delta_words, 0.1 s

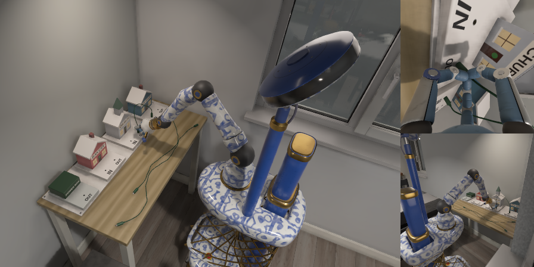R -252 1217 1296, -63 65 43, -53 -76 37, 0, tips 0 -6 131, 8 4 134, -8 4 134. Base. Camera 1277, 6 68 73, 100 -9 0

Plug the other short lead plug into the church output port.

R down 1 near 1 tipaway 0 open 1t500493500i499501494m501500494 B500500500
